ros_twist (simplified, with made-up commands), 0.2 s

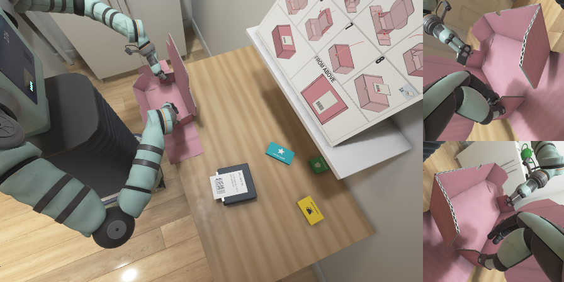R 436 -129 814, 36 0 -93, 2 100 1, 29, tips 12 18 104, 18 59 105, 3 60 105. L 452 93 791, 37 0 -93, 0 100 0, 0, tips 14 -31 103, 17 -40 104, 4 -43 104. Base. Camera 418 -537 1506, 15 36 -92, 93 -36 1

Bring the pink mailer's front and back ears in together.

right_twist: {linear: {x: -0.125, y: -0.085, z: 0.059}, angular: {x: 0.35, y: 0.07, z: -0.60}}
right_gripper: {position: 0.021}
right_thumb: {thumb_x: 0.000, thumb_y: 0.007, thumb_z: 0.000}
right_index: {index_x: 0.000, index_y: -0.005, index_z: 0.000}
right_middle: {middle_x: 0.000, middle_y: -0.006, middle_z: 0.000}
left_twist: {linear: {x: 0.000, y: 0.000, z: 0.000}, angular: {x: 0.00, y: 0.00, z: 0.00}}
left_gripper: {position: 0.000}
left_thumb: {thumb_x: 0.000, thumb_y: 0.000, thumb_z: 0.000}
left_index: {index_x: 0.000, index_y: 0.000, index_z: 0.000}
left_middle: {middle_x: 0.000, middle_y: 0.000, middle_z: 0.000}
cmd_vel: {linear: {x: 0.000, y: 0.000}, angular: {z: 0.00}}
